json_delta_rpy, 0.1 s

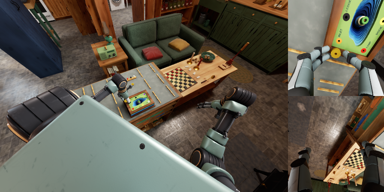R 544 -195 176, 16 0 -99, 0 100 0, 126, tips 0 -75 146, 12 74 147, -12 74 147. L 350 358 87, 0 0 -100, -26 -97 0, 33, tips 0 26 146, 12 -24 147, -12 -24 146. Base. Head 32 58. Camera 111 38 757, 45 28 -85, 53 -85 0

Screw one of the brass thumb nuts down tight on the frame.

{"left": {"position": {"x": -0.4, "y": -0.2, "z": -0.1}, "rotation": {"roll": 0.2, "pitch": 0.2, "yaw": 10.5}}}
